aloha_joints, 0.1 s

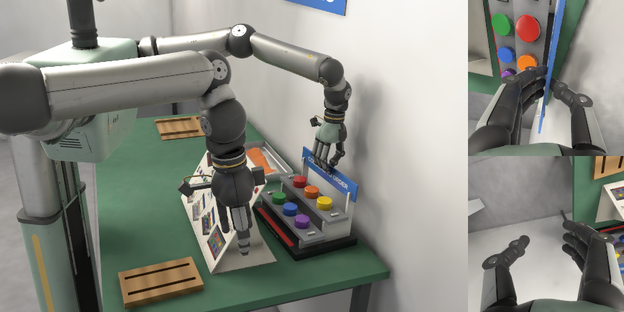R joints 139 61 -129 111 -81 19 27, 499 -369 1131, 13 4 -99, -31 95 0, 55, tips 0 -37 145, 23 35 147, 0 36 147, -23 35 146. L joints 105 8 -130 47 -71 39 -16, 696 183 1017, -2 -3 -100, 83 56 -4, 0, tips 0 11 145, 23 -5 146, 0 -6 146, -23 -8 147. Torso joints 787. Base. Camera 584 -1049 1617, -13 89 -43, 99 15 1
[1.826, 0.146, -2.274, 0.812, -1.231, 0.673, -0.283, 0.00, 0.000, 0.011, 0.145, 0.023, -0.005, 0.146, 0.000, -0.006, 0.146, -0.023, -0.008, 0.147, 2.428, 1.068, -2.243, 1.939, -1.409, 0.330, 0.473, 0.44, 0.000, -0.037, 0.145, 0.023, 0.035, 0.147, 0.000, 0.036, 0.147, -0.023, 0.035, 0.146, 0.787, 0.000, 0.000, 0.000]

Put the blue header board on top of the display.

[1.824, 0.142, -2.276, 0.807, -1.231, 0.675, -0.284, 0.00, 0.000, 0.003, 0.142, 0.023, 0.001, 0.143, 0.000, 0.002, 0.142, -0.023, -0.004, 0.145, 2.428, 1.067, -2.244, 1.938, -1.408, 0.331, 0.473, 0.44, 0.000, -0.038, 0.145, 0.023, 0.035, 0.147, 0.000, 0.036, 0.147, -0.023, 0.036, 0.146, 0.787, 0.000, 0.000, 0.000]
